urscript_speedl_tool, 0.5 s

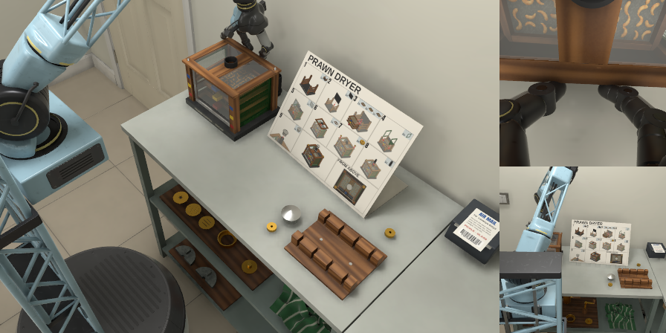R 19 879 1315, 15 97 17, -68 -2 73, 37, tips 0 -32 176, 30 124 157, 0 29 178, -30 125 157. Camera 1066, 0 74 67, 100 0 0

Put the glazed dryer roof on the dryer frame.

speedl(in_tool([0.087, 0.001, -0.019, 0.00, 0.00, 0.00]), a=5)
rq_move(193)
set_thumb([0.000, 0.000, 0.000])
set_index([0.000, 0.000, 0.000])
set_middle([0.000, 0.000, 0.000])
set_ring([0.000, 0.000, 0.000])
